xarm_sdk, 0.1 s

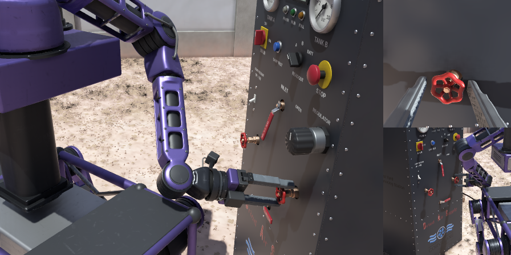R 419 311 569, 70 68 -22, 40 -12 91, 59. Camera 653 -389 1056, -51 75 -42, 82 57 3
arm.set_servo_cartesian([419.2, 311.2, 568.7, 103.6, -20.6, 129.2])
arm.set_gripper_position(626)

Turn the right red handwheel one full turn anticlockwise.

arm.set_servo_cartesian([419.2, 311.2, 568.7, 104.0, -23.1, 128.4])
